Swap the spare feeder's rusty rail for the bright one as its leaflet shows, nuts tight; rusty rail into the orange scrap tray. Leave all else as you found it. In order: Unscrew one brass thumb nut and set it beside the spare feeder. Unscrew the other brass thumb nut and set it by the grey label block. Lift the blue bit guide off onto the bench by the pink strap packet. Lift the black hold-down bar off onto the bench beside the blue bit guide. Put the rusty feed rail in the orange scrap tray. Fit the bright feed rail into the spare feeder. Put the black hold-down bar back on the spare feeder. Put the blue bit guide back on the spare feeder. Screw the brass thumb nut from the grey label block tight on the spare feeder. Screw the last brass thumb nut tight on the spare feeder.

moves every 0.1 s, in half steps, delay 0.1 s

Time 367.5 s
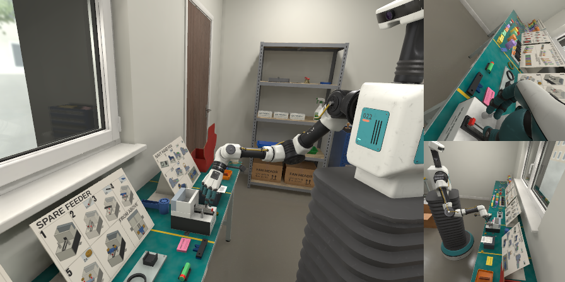C516 R506635478477597499474493404020t515530624i524564626m506564625r490540566l479540559e600581503

R497480477t500467500i500532500m500533500
R494484459t500469499i500528500m500531500
R490490440t500480498
R487494429501498498500i500508498
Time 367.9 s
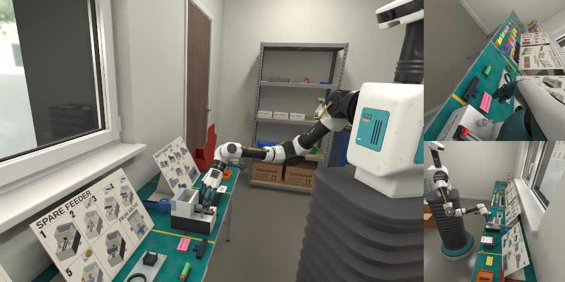C516 R505631473477597499474493404094t515493624i524601626m506602626r490540566l479540559e599582502

R486496423500498493500
R484496422501498487500
R484502422500500484500
R486508423499500483500
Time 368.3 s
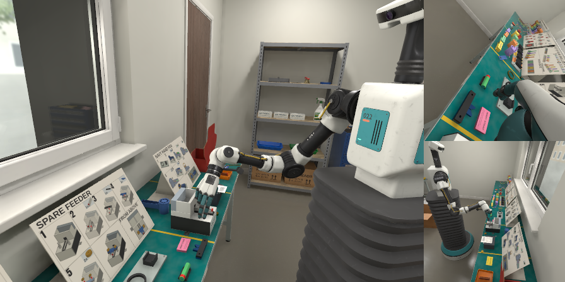C516 R503631459482598499475494403096t515488623i524604625m506606626r490540566l479540559e593590486

R488524432499498483500
R489538442500498484500
R493554461501498487500
R496562479499498490500
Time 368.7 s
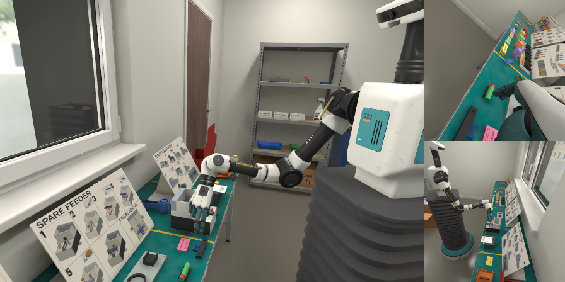C516 R500637444495600498475497403096t515488623i524604625m506606626r490540566l479540559e584592469

R500560493
R501550498
R503540499
R503532499
